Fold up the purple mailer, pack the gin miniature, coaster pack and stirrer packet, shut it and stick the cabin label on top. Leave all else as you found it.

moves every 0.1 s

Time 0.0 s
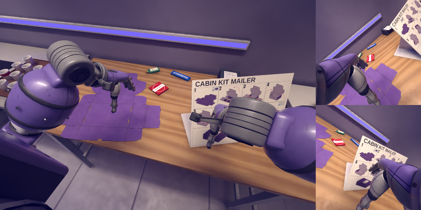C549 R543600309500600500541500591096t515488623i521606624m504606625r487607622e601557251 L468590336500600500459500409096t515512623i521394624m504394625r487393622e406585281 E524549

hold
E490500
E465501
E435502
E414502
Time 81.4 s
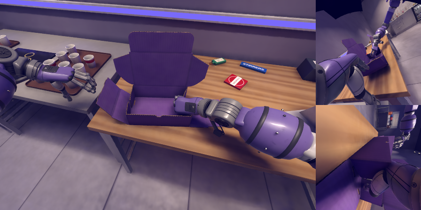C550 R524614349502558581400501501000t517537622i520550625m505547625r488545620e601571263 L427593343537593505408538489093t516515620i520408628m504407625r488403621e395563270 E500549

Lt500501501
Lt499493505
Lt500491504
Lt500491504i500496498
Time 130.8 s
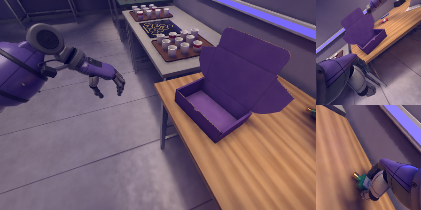C550 R665610331514598489561500580039t516519624i521573625m504573625r487573622e619546248 L455589339499600500404499471048t515485624i521422626m504422625r487421621e398562273 E500549

R477456484497484503500
R465463475496476505500
R456475469495469506500
R450482465494465507500
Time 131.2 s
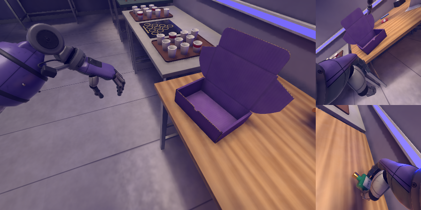C550 R650596320512599488528508596039t516519624i521573625m503573625r487573622e624534233 L455589339499600500404499471048t515485624i521422626m504422625r487421621e398562274 E500549

R448486464494465507500
R448488464494464508500t498517497m501494499
R448488464494464508500
R448488464494464508500e498488479
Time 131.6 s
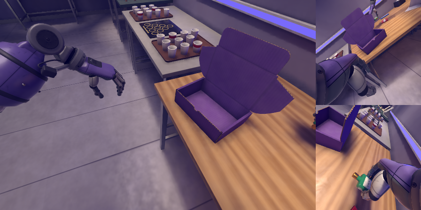C550 R628591306510598486478516596039t515518624i521572625m504573625r487573622e624522220 L455589339499600500404499471048t515485624i521422626m504422625r487421621e398562274 E500549

R447488464494464508500e498493482
R448488465494464508500e498495487
R447488464493464507500
R448488467494465507500
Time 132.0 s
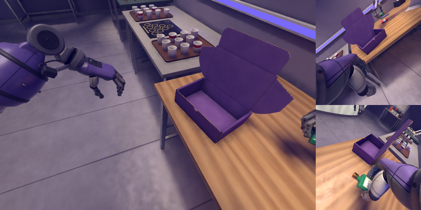C550 R607586291509598482433519572039t515518624i521572625m504573625r487573622e623519213 L455589339499600500404499471048t515485624i521422626m504422625r487421621e398562274 E500549

R447489470495467507500
R447495485499476506500
R446501503503488505500
R446507521506499504500
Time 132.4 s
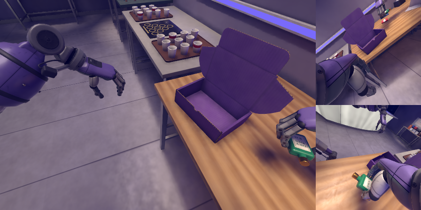C550 R585585288508599485415514550039t515518624i521572625m504573625r487573622e623520215 L455589339499600500404499471048t515485624i521422626m504422625r487421621e398562274 E500549

R446511531508506504500
R445512537510509504500
R447511540511511503500
R457509546511514500500
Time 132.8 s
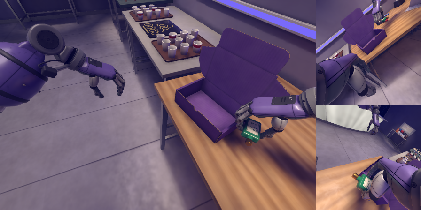C550 R564590303503600498422504562039t515518624i521572625m504573625r487573622e624530229 L455589339499600500404499471048t515485624i521422626m504422625r487421621e398562274 E500549

R469506553511519496500t500518496i500493499
R482503561511524493500
R490500563511525492500e481530552
R495498543507518494500
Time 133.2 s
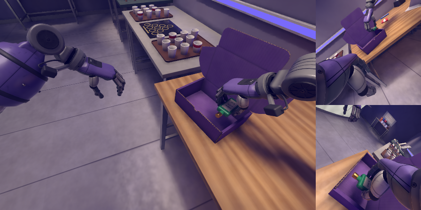C550 R557591327513599508445501583039t515519624i521573625m504573626r487573622e619544249 L455589339499600500404499471048t515485624i521422626m504422625r487421621e398562273 E500549

R499498517
R501499503
hold
R500502501
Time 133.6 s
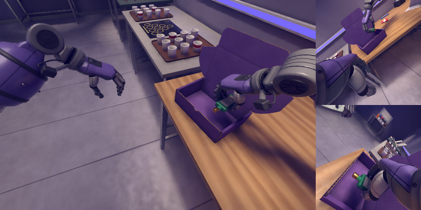C550 R557591329515599509447500585039t515519624i521573625m504573626r487573622e618545253 L455589339499600500404499471048t515485624i521422626m504422625r487421621e398562274 E500549

R500514500
R501527500
R501537499
R500540500
